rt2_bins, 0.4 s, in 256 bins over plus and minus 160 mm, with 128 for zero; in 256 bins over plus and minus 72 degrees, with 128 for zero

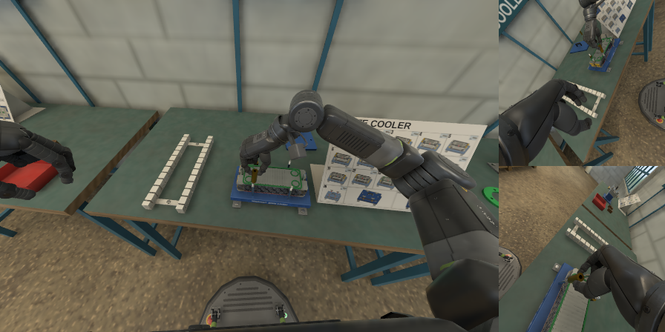R 404 -31 161, 0 0 -100, 17 99 0, 6, tips 16 30 124, 16 56 125, 7 45 63, -10 42 56, -22 42 51. L 268 331 311, 0 0 -100, -69 72 0, 34, tips 15 -22 124, 24 -71 125, 6 -71 125, -10 -40 66, -22 -39 60. Base. Head -3 46. Camera 88 -2 539, 67 -3 -74, -5 -100 0

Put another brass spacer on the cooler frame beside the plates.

0 129 131 118 124 129 128 255 128 128 128 128 128 129 128 128 128 128 128 128 128 128 128 128 128 128 128 128 128 166 128 128 128 128 128 128 128 128 128 128 128 128 128 128 128 128 128 128 128 128
